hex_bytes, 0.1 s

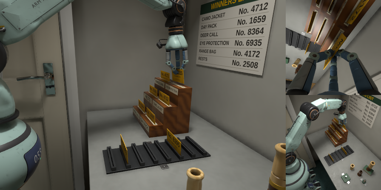R 151 103 816, 11 99 -1, 95 -10 29, 0, tips 0 -8 147, 6 5 146, -6 5 147. Base. Camera 364, 0 25 97, 100 -2 0

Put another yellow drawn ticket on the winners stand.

7F2804810800800800FFF800800800800800800800800800800800800
